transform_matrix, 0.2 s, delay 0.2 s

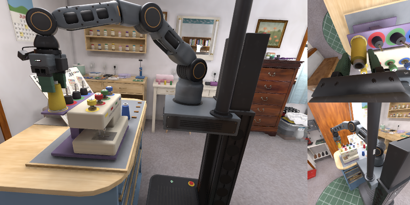R 550 295 278, 0 0 -100, 6 -100 0, 48. Base. Camera 179 744 406, 8 -94 -33, -99 -10 5
matrix: 0.998 0.058 0.001 0.550 0.058 -0.998 0.001 0.295 0.001 -0.001 -1.000 0.278; gripper: 0.048
base: 0.000 0.000 0.000

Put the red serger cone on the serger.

matrix: 0.998 0.058 0.001 0.550 0.058 -0.998 0.001 0.292 0.001 -0.001 -1.000 0.309
